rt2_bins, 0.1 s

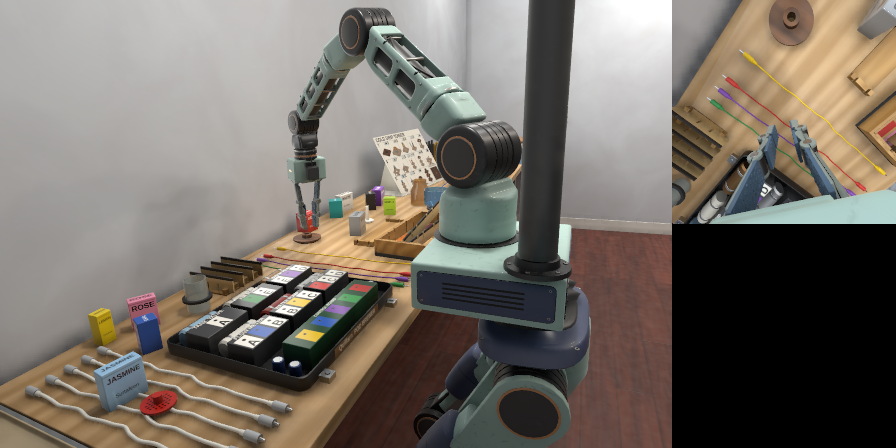R 553 -274 887, 4 -2 -100, -58 -82 -1, 24. Base. Camera -122 798 1235, 46 -84 -28, -88 -46 -7

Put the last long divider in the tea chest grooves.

0 113 111 128 127 128 110 211 128 128 128
